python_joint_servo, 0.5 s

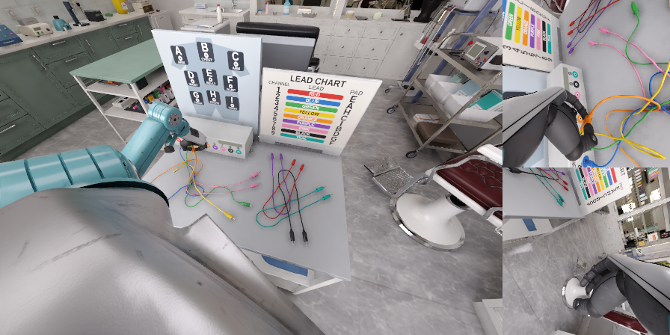R joints 99 83 -114 133 35 -49 29, 429 -338 179, 24 -34 -91, 82 57 0, 24, tips 15 27 124, 21 66 125, 4 66 125. L joints -13 39 40 112 42 -86 -46, 313 575 116, -14 48 -87, -89 33 32, 2, tips 18 -34 106, 20 -58 108, 7 -46 62. Torso joints 350. Base. Head 43 50. Camera 110 54 601, 47 44 -77, 68 -73 0
right.servo_j([1.731, 1.444, -1.997, 2.324, 0.605, -0.863, 0.513])
right.gripper.move(0.024)
right.move_thumb(0.015, 0.027, 0.124)
right.move_index(0.021, 0.066, 0.125)
right.move_middle(0.004, 0.066, 0.125)
left.servo_j([-0.235, 0.684, 0.692, 1.961, 0.738, -1.509, -0.803])
left.gripper.move(0.002)
left.move_thumb(0.018, -0.034, 0.106)
left.move_index(0.020, -0.058, 0.108)
left.move_middle(0.007, -0.046, 0.062)
torso.move(0.350)
base.move(0.000, 0.000, 0.000)
head.move(0.752, 0.871)

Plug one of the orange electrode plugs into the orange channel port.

right.servo_j([1.731, 1.442, -1.996, 2.323, 0.607, -0.866, 0.513])
right.move_middle(0.004, 0.067, 0.125)
left.servo_j([-0.236, 0.682, 0.693, 1.960, 0.740, -1.507, -0.805])
left.gripper.move(0.000)
left.move_thumb(0.019, -0.042, 0.103)
left.move_index(0.020, -0.050, 0.103)
base.move(-0.002, 0.012, -0.045)
